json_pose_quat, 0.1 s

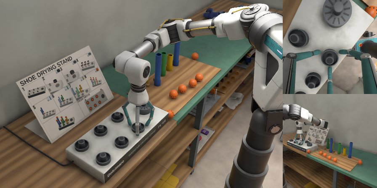R 474 -156 893, 0 -1 -100, -77 63 0, 68, tips 0 -41 199, 35 21 199, -35 20 199. Base. Camera 578 773 1742, -10 -80 -58, -99 12 1
{"arm": {"position": [0.474, -0.156, 0.893], "rotation": [0.002, 0.427, -0.904, 0.003], "gripper": 0.068, "thumb": [0.000, -0.041, 0.199], "index": [0.035, 0.021, 0.199], "middle": [-0.035, 0.020, 0.199]}, "base": [0.000, 0.000, 0.000]}

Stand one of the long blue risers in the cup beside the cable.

{"arm": {"gripper": 0.072, "thumb": [0.000, -0.042, 0.199], "index": [0.036, 0.021, 0.199], "middle": [-0.036, 0.021, 0.199]}}
